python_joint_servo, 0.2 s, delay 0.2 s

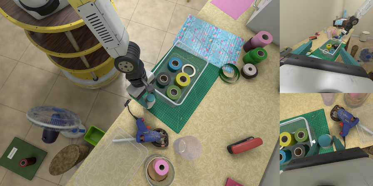R joints -1 45 -7 102 142 -6 36, 730 -198 94, 46 -3 -89, -7 -100 0, 49. L joints 43 32 0 102 69 78 24, 607 315 323, 55 -78 -28, -83 -49 -28, 110. Camera 760 -370 743, -12 26 -96, 81 59 5
right.servo_j([-0.016, 0.792, -0.123, 1.776, 2.474, -0.105, 0.630])
right.gripper.move(0.049)
left.servo_j([0.753, 0.553, 0.003, 1.783, 1.204, 1.359, 0.424])
left.gripper.move(0.110)

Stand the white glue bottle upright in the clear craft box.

right.servo_j([0.060, 0.641, 0.041, 1.772, 2.485, -0.293, 0.580])
right.gripper.move(0.039)
